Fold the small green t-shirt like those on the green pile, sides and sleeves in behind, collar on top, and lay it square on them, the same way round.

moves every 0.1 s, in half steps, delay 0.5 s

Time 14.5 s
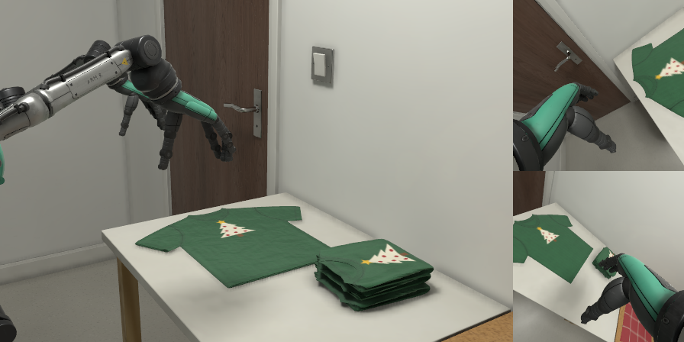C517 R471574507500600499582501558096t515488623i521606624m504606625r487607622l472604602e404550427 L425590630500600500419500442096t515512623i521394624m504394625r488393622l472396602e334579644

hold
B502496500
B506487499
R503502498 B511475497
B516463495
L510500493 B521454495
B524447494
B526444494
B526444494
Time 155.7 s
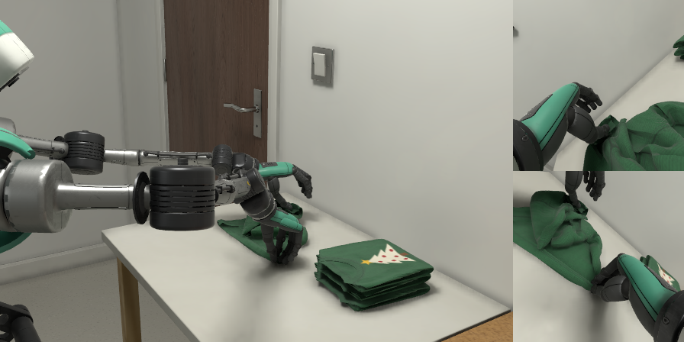C517 R512643549498600505578499562000t516539625i522552626m503549625r487547622l472549609e474572451 L526628606551585512417553480041t515481624i521425626m504426625r488425621l472423609e397595587

L494476505497496507500
L489468505497496510500
L486466505497494512500
L482464506495494514500
L476466505495492514500
L467470506495492514500
L462472505495492516500
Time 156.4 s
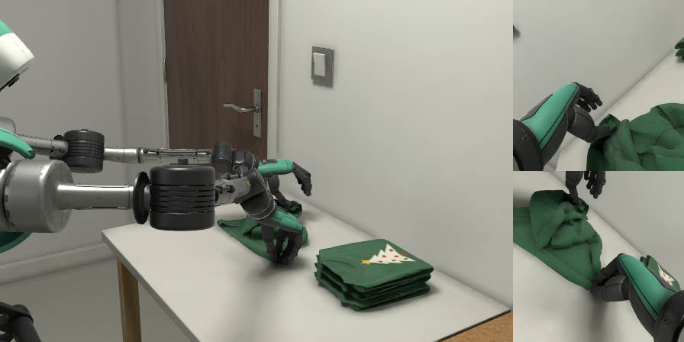C517 R512643549498600505578499562000t516539625i522552626m503549625r487547622l472549609e474572451 L525625606548587512416550478041t515481624i521425626m504426625r488425621l472423609e397593588

L455478506495492516500
L450484502495490516500
L444492501493490517500e472490530
L440498499493492517500e468492531
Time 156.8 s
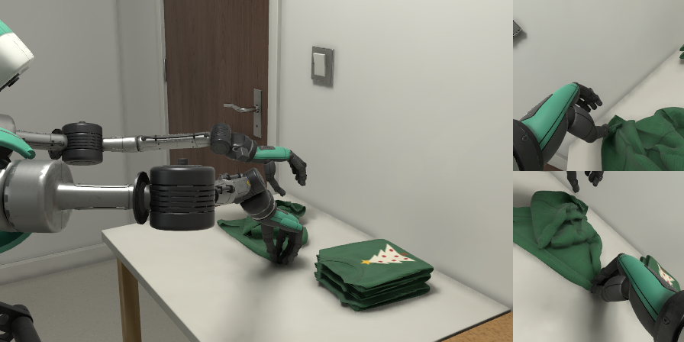C517 R512643549498600505578499562000t516539625i522552626m503549625r487547622l472549609e474572451 L520618607539591512413541472041t515481624i521425626m504426625r488425621l472423609e395590593

L437506499495492516500e465498530
L437510499495492516500
L439514497495494514500
L442516498495494511500
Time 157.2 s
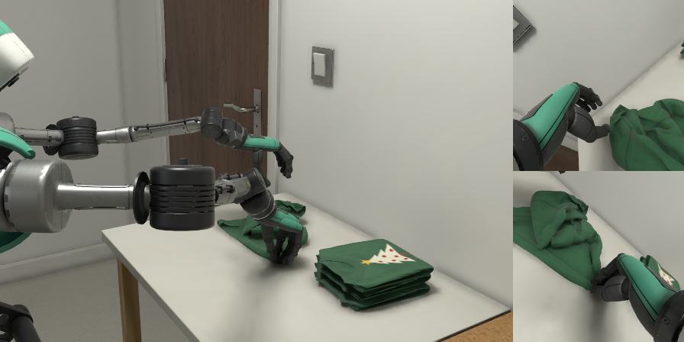C517 R512643549498600505578499562000t516539625i522552626m503549625r487547622l472549609e474572451 L508614608526596509411528464041t515481624i521425626m504426625r488425621l472423609e389588599

L446518497495494511500
L456516497495496511500
L473510497497498507500
hold
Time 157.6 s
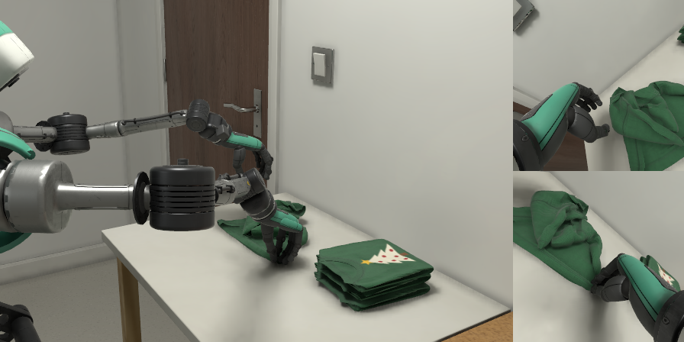C517 R512643549498600505578499562000t516539625i522552626m503549625r487547622l472549609e474572451 L494616607516599507411517458041t515481624i521425626m504426625r488425621l472423609e381588605

hold
hold
L502506496500502500500t500498500i500502500r500503500l500503500
L501514492500504503500t500490499i500506499m500502500
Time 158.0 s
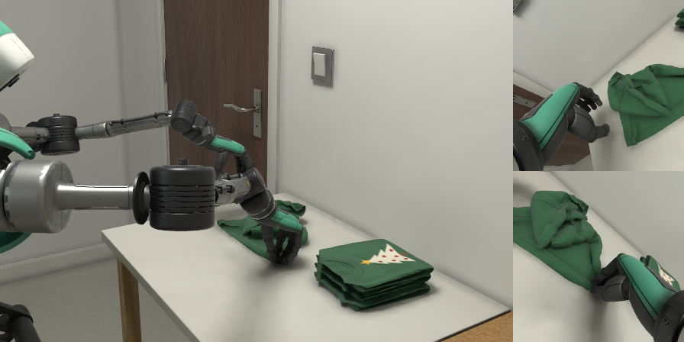C517 R512643549498600505578499562000t516539625i522552626m503549625r487547622l472549609e474572451 L484619606510599505412511455041t515481624i521425626m504426625r488425621l472423609e375590608

L500522490500506503500t500498500i500503500r500501500
L499524488498508501500t500493499i500504499m500502500r500501500
L501526487498510501500t500502500i500499500m500502500
L501530487500510503500
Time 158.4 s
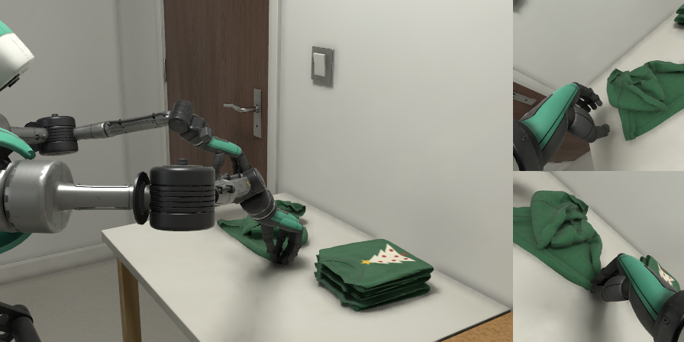C517 R512643549498600505578499562000t516539625i522552626m503549625r487547622l472549609e474572451 L484619606509599505411510455040t515481624i521426626m504426625r488426621l472423609e375590608

L501532487500510503500
L500532490500510503500
L500532493498510504500
L500532493498508504500
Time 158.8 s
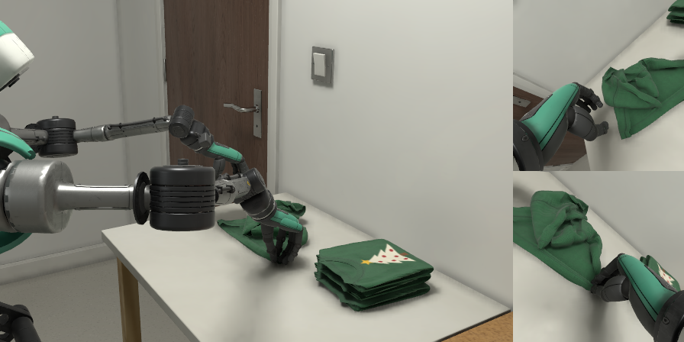C517 R512643549498600505578499562000t516539625i522552626m503549625r487547622l472549609e474572451 L484624604508600504409509460030t515474624i521430625m504428625r488428621l472426609e375592607

L501530494498508501500
L500528497498508501500e497502500
L500524500498508501500
L500518500500506500500
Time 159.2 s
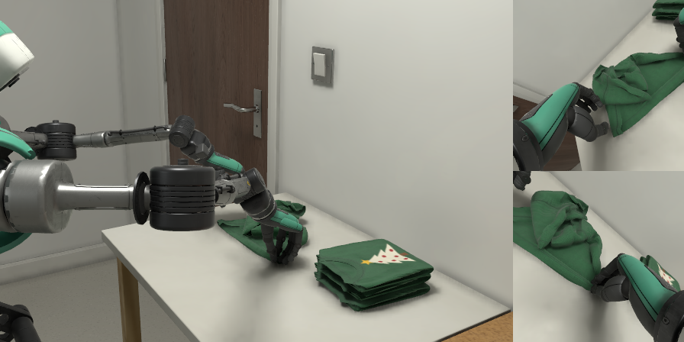C517 R512643549498600505578499562000t516539625i522552626m503549625r487547622l472549609e474572451 L484631602506600503406507466033t515477624i521429625m504429625r488428621l472426609e375595607

L499518498
L500514500
L500514500
L502514499
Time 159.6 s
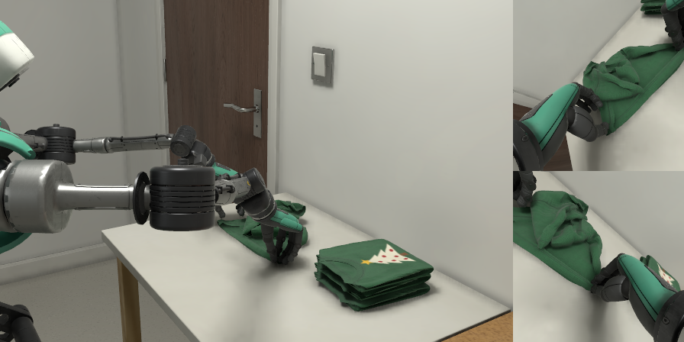C517 R512643549498600505578499562000t516539625i522552626m503549625r487547622l472549609e474572451 L484637601504600501404505473033t515477624i521429625m504429625r488428621l472426609e375595606

Lt500501501
L500508500
hold
hold
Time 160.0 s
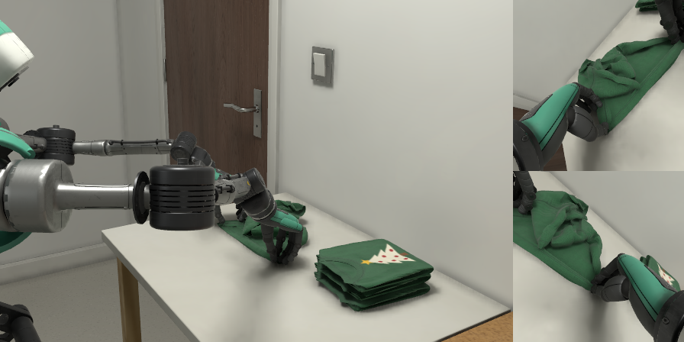C517 R512643549498600505578499562000t516539625i522552626m503549625r487547622l472549609e474572451 L484641601504600501404505474033t515477624i521429625m504429625r488428621l472426609e374597606

hold
Ll500501500
Lt500495500i500504500m500504500r500504500l500505500
hold
Li500504500m500504500r500504500l500505500
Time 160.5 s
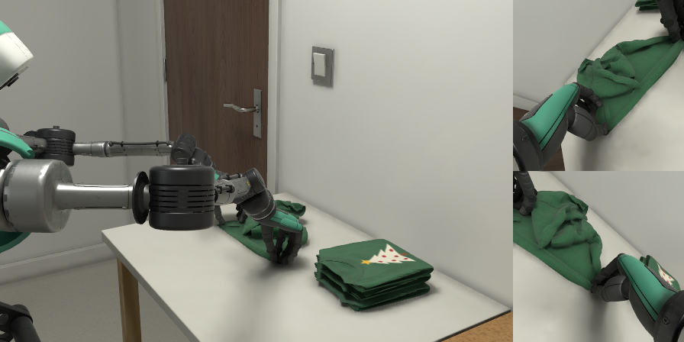C517 R512642548498600505578499562000t516539625i522552626m503549625r487547622l472549609e474572451 L484641600504600501404505474033t515477624i521429625m504429625r488428621l472426609e374597606

Lt500496500i500504500m500505500r500504500l500505500
Lt501496500i500504500r500504500l500505500
Lt501496500i500504500m500505500r500504500l501505500
Lt501496500i500505500m500505500r500504500l501505500
Lt500496500i500505500m500505500r500504500l500505500
Lt500496500i500505500m500505500r500504500l500505500
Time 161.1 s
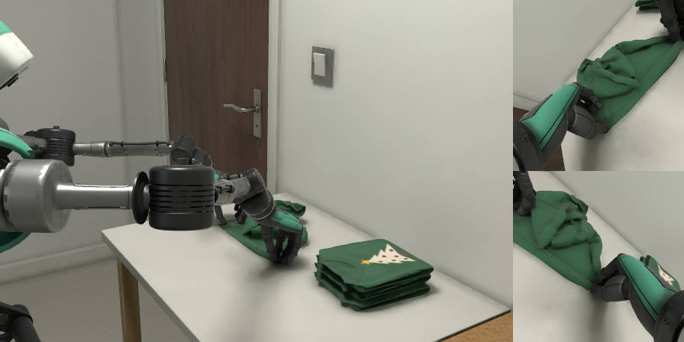C517 R512642548498600505578499562000t516539625i522552626m503549625r487547622l472549609e474572451 L484641600504600501404505474024t514473624i521433625m504434625r488433621l472432609e374597606

Lt500496500i500505500m500505500r500504500l500505500
Lt500496500i500506500m500505500r500504500l500505500
Lt501495500i500506500m500505500r500504500l500505500
Lt501495500i500507500m500505500r500504500l500505500
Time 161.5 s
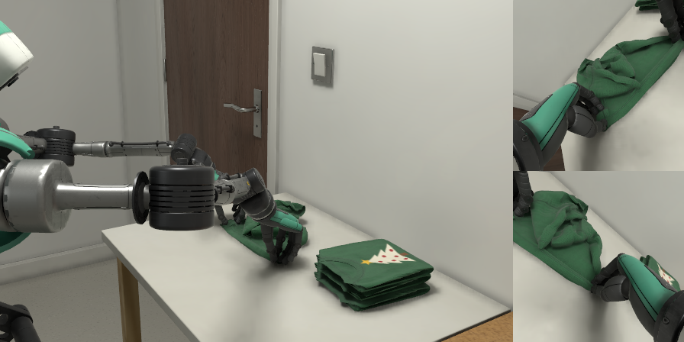C517 R512642548498600505578499562000t516539625i522552626m503549625r487547622l472549609e474572451 L484641600504600501404505474015t515469624i521439625m504440625r488438621l473439609e374597606

Lt500494500i500508499m500505500r500505500l500505500
L500508500500500503500t500499500i500509498m500506500r500505500l500505500
Lt500495499i500506498m500502499r500506500
Lt502481494i499512496m500506497r500505500
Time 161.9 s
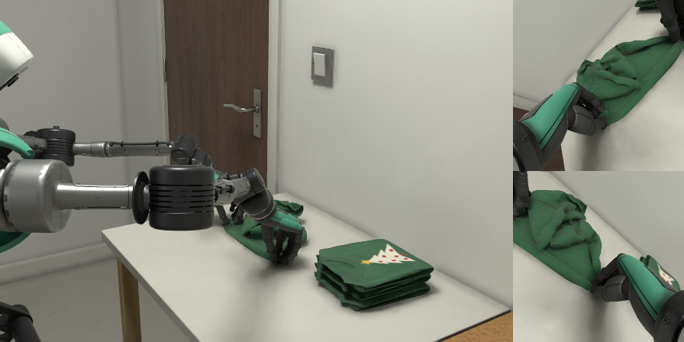C517 R512642548498600505578499562000t516539625i522552626m503549625r487547622l472549609e474572451 L484641600505600501404505474006t515466625i521444626m504446626r488443621l472445609e374597606

Lt504468486i498518492m500508494
Lt505461481i497522490m501511494
hold
L498508501
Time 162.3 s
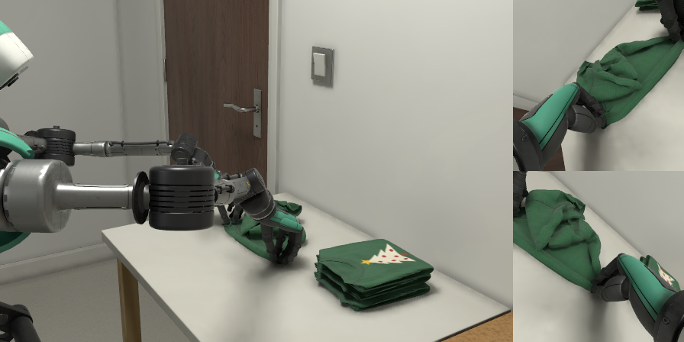C517 R512643548498600505578499562000t516539625i522552626m503549625r487547622l472549609e474572451 L484641600504600501404504474002t515465625i522449626m504449626r488450622l472451609e375597606

hold
hold
hold
hold
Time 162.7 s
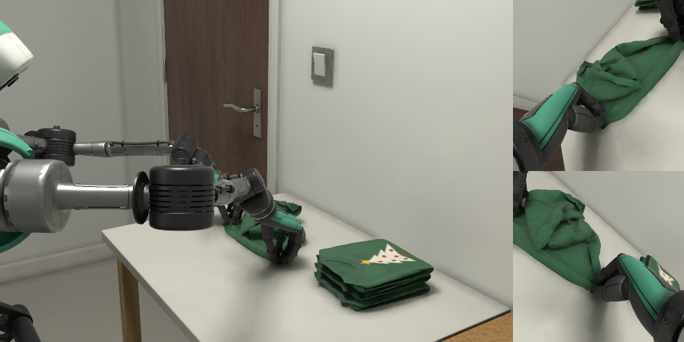C517 R512642548498600505578499562000t516539625i522552626m503549625r487547622l472549609e474572451 L484641600504600501404504474000t515464625i521449626m506448626r488453622l472451609e375597606

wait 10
R502492499502500499500 L498498501500500497500
R502480499503500498500 L498486501502500496500
R501470502504500495500t504538480 L498474501503500493500
R500466503504500492500 L498464501503498493500
R500462500504500492500 L498460501503498493500
R502460499505500494500 L500460500501500492500
R503456500505500494500e498478487 L501458502501500492500
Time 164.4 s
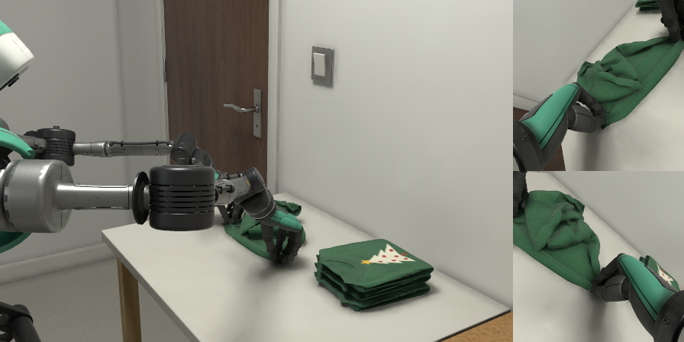C517 R512641548498600506579498562000t516540625i522552626m504549625r487547622l472549609e474571450 L484640601505600502404506474000t515464625i521449626m507448626r488453622l472451609e374597606

R501454502504500492500 L501454502503498490500
R501452502506498491500 L500450503503498490500
R501450502506498491500 L500450503503500490500
R502446503507500490500 L502448503503500490500e496482508
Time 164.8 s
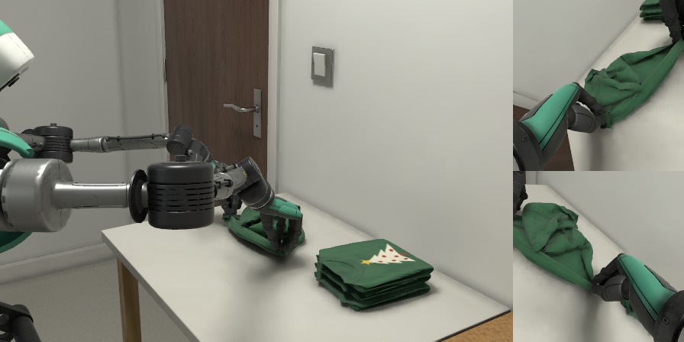C517 R513632549504599510578491562000t515540625i522552626m504548625r487547622l472549609e474569447 L484631601512599504404512473000t515464625i521449626m507448626r488453622l472451609e372595608

R504444505507500490500 L502444503505498489500e496480508
R505444504507500490500 L504444505505498489500e496482508
R506442505507500490500 L504442505503498488500
R505440506506498488500 L505440506503498488500t505462481
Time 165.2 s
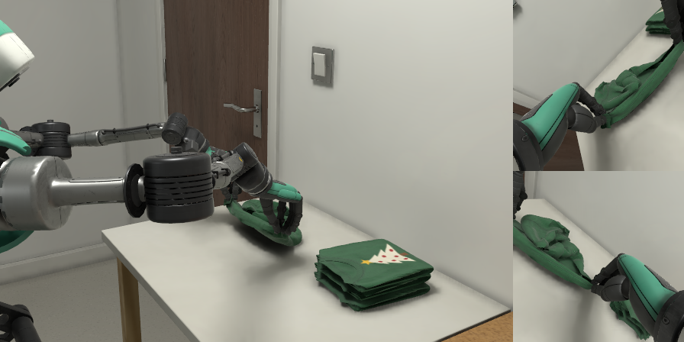C517 R513621550511598514577483562000t515541625i522552626m504548625r487547622l472549609e473565445 L485620601519598506406520473000t515464625i521449626m507448626r488453622l472451609e371593609

R507438507506498488500e496482495 L505438506503498488500
R507438507509500489500e496478498 L505438506503500488500
R507436507509500489500 L506438508505500486500
R507438507508498487500 L506438508505498486500
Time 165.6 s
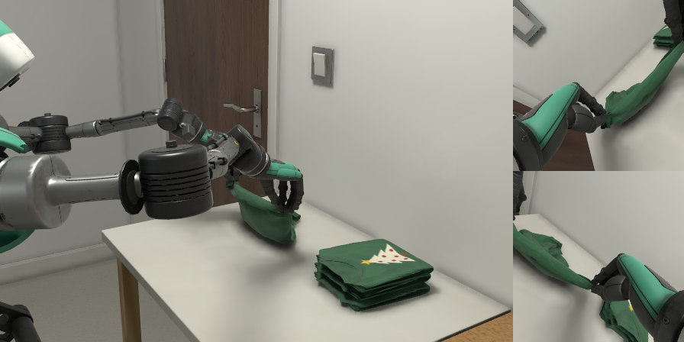C517 R515610551518597519575475561000t515541625i522552626m504548625r487547622l472549609e473562442 L486610602526596509408527472000t515464625i521449626m507448627r488453622l472451609e370589611

R509438509508498487500 L506438508503498488500
R510438510507500490500 L509438509503498488500
R510436510507500490500 L510438510503498488500
R510438510508500487500e496480505 L509438509503498488500
